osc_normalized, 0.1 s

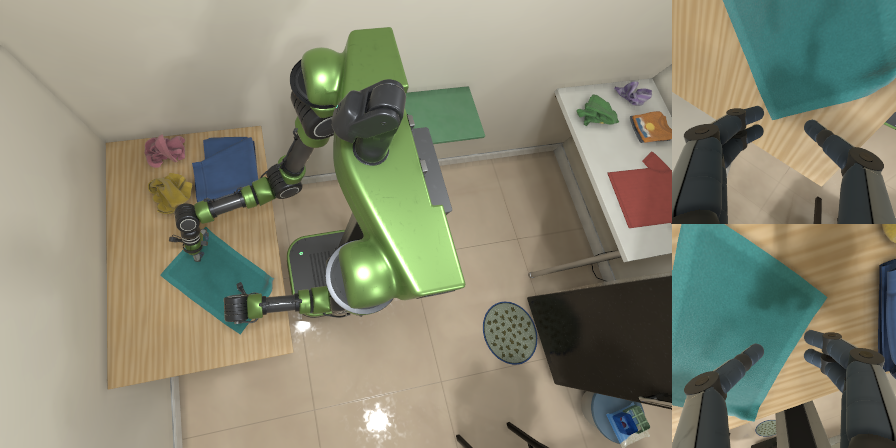R 543 -87 140, 0 -13 -99, -22 -97 13, 44, tips 0 -31 146, 12 30 147, -12 30 146. L 412 185 140, 33 5 -94, -90 -29 -33, 44, tips 0 31 146, 12 -30 147, -12 -30 147. Base. Camera 210 297 1524, -14 -27 -95, -98 19 9

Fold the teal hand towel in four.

[0.060, -0.002, 0.003, 0.024, -0.007, -0.099, 0.29, 0.000, 0.000, 0.000, 0.000, 0.000, 0.000, 0.000, 0.000, 0.000, -0.008, -0.027, 0.001, -0.006, 0.034, 0.085, 0.29, 0.000, 0.000, 0.000, 0.000, 0.000, 0.000, 0.000, 0.000, 0.000, 0.000, 0.000, 0.000]
